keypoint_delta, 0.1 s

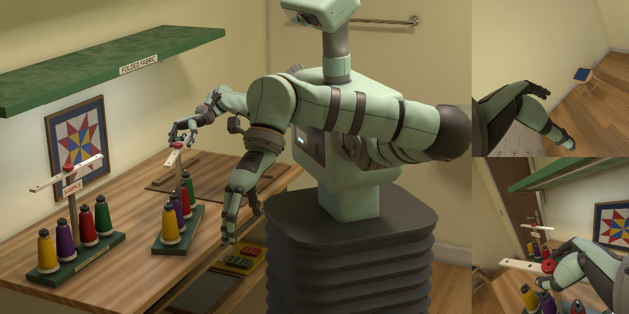R -177 667 1941, -12 56 -82, -99 -1 14, 23, tips 13 16 104, 12 67 106, 5 36 62. L -3 478 1004, 0 100 0, 46 0 89, 81, tips 13 10 103, 18 -89 104, 3 -90 105. Base. Camera 948, -1 34 94, 100 3 0

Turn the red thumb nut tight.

R503500511496499501504499499t500500500i500496500m500500500 L500500500501500500501500500 B500500500
